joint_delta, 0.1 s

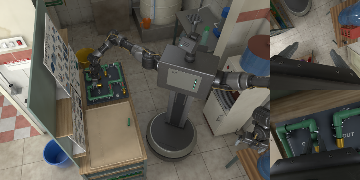R joints 94 119 -118 97 -56 -11 -59, 139 -743 83, 12 -17 -98, -82 -57 0, 19. L joints -20 133 23 115 -68 34 138, 419 446 399, 0 0 -100, 0 100 0, 110. Torso joints 820. Camera 1038 71 1549, -53 -25 -81, -38 92 -3

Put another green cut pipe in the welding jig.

R503497490497507499500490
